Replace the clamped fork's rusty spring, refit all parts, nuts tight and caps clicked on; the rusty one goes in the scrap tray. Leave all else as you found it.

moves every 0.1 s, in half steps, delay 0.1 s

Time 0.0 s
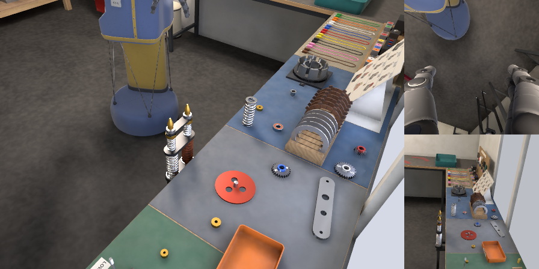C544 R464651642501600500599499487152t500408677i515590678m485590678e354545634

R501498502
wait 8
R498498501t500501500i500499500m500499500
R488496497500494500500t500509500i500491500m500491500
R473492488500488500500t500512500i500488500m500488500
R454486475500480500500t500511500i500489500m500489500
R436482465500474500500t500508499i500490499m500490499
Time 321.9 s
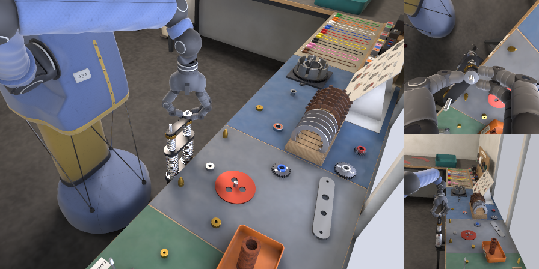C544 R494663442500600500600500508025t500474659i515522660m485520660e404555383

R500496500500406500500t500496500m500505500e494484515
R500498503500404500500t500501500
R500496503500408500500e494482515
R500496503500412500500
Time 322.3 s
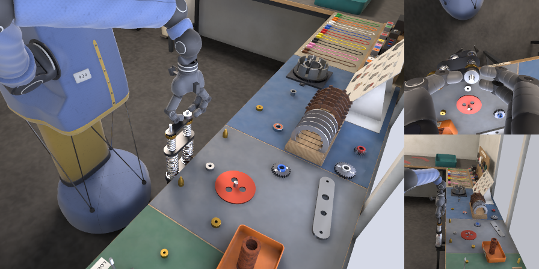C544 R494663442500600500570500571032t500471659i515526660m485526660e402551386

R500496503500412500500e500498503
R500500503500410500500
R501500502500406500500
R500496503500408500500e496482518
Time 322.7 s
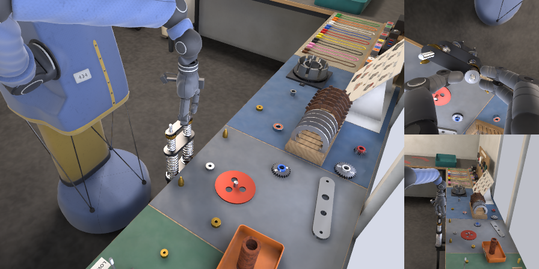C544 R495663441500600500508500600031t500473659i515526660m485526660e401548388

R499496506500408500500
R499496506499404498500e494480519
R500498503499404498500
R498498501500406500500e493480520
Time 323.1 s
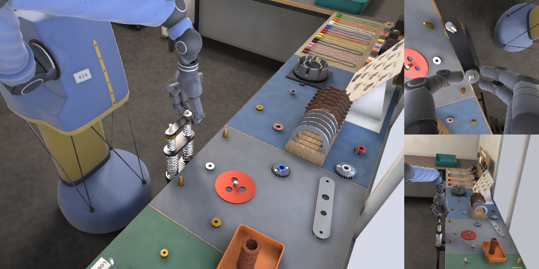C544 R495662442500600500440501580031t500473659i515526660m485526660e400544393

R500498503500406500500
R501496504500406500500
R500496503500406500500e494480522
R500498503500406500500
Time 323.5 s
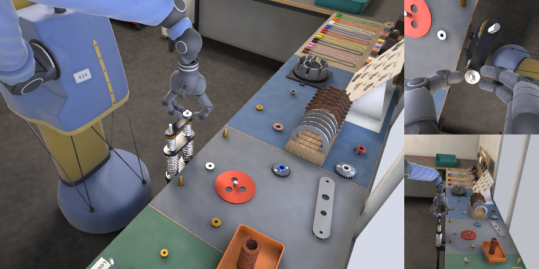C544 R495662442500600500402500520031t500473659i515526660m485526660e398539397

R498496504500406500500e494480525
R498498504500404500500
R498498501500402500500e494480525
R498498501500402500500
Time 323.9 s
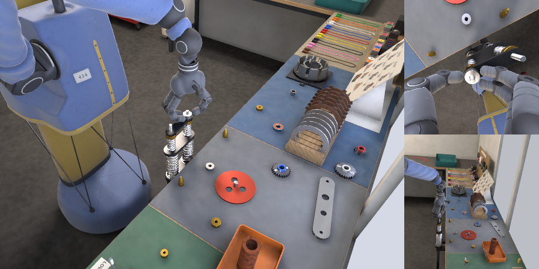C544 R495662442500600500414500448031t500473659i515526660m485526660e396534404

R498496504500402500500e494480529
R498496504500402500500
R498498504500402500500e494482529
R498498501500400500500
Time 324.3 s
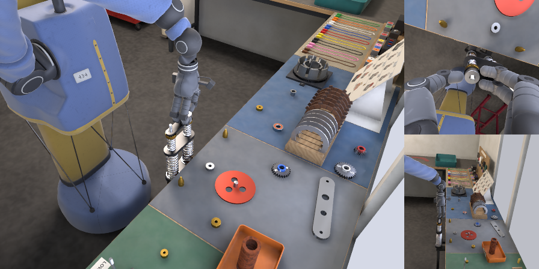C544 R494662442500600499474500403031t500473659i515526660m485526660e395529411

R498498501500402500500e497482532
R498496501500402500500
R497496502501402502500
R498498501501424502500e499488526
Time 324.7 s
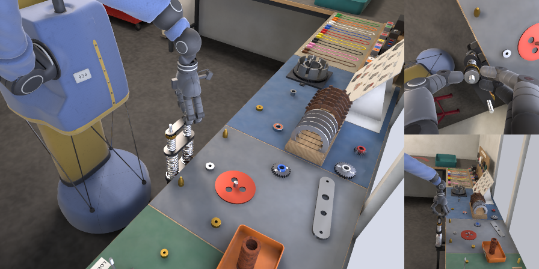C544 R494662442500600499548499412031t500473659i515526660m485526660e393524419

R500498503500464500500
hold
hold
hold
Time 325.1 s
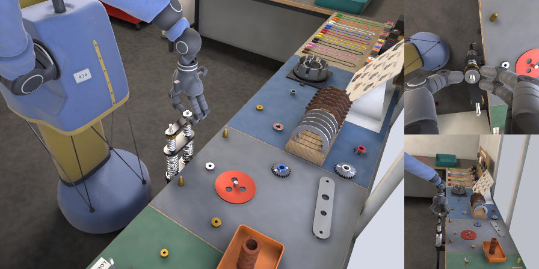C544 R494662442500600500568500427031t500473659i515526660m485526660e393522423

Rt500506500i500495500m500495500
hold
Ri500495500m500495500
Rt500498500i500495500m500495500
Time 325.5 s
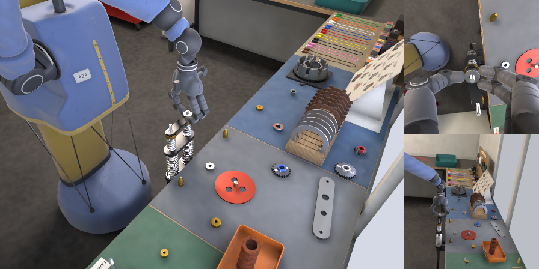C544 R494662442500600500568500427023t500476659i515522660m485522660e393522422

Ri500499500m500495500
Rm500495500
Rm500495500
Rt500504499i500497499m500499499
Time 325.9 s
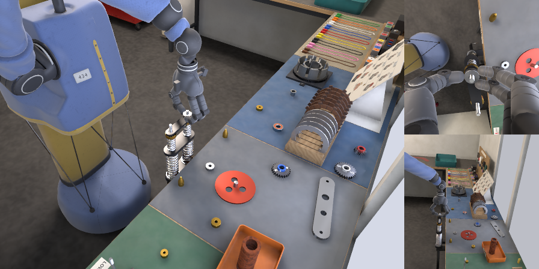C544 R494662442500600500568500427021t500475659i515520660m485518661e393522422

Rt500507497i500494497m500496497
Rt500509496i500492497m500494496
R500498503500512500500t500505498i500495498m500496498e504510479
R500498503500534500500m500496498
R500498503500560500500t500505498
R501496504499582498500t500506497i500494497m500495497
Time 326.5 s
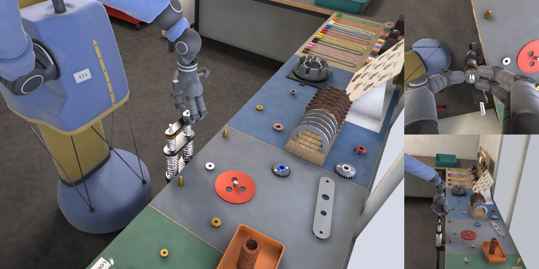C544 R494662442500600500554500416020t500476659i515520660m485518660e393524419

R501496504500596500500t500507497i500493497m500494497
R501498504500598500500
R502496503500600500500e509524466
R502496503500598500500
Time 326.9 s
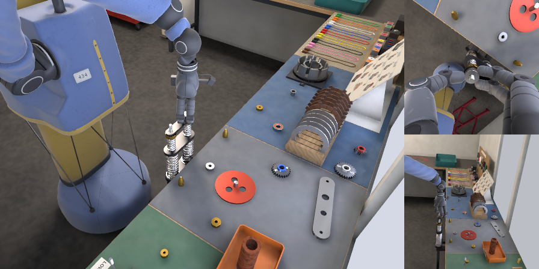C544 R494662442500600500484500401020t500476658i515520660m485518660e394529411

R502496503500598500500
R501496502500598500500e510524467
R501496502500598500500
R501496502499598498500
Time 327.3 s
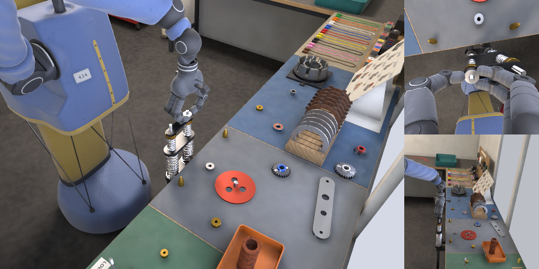C544 R494662442500600500421500439020t500476659i515520660m485518660e396533404

R501496502499596498500e510524473
R501496502500594500500
R501496502500596500500e510524477
R500496500500596500500
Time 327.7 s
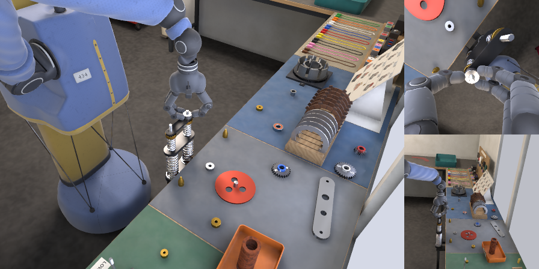C544 R494662442500600500400500508020t500476659i515519660m485518660e398538398

R500496500500596500500e509522476
R500496500500594500500
R500496500499594498500e509522478
R500496500499596498500
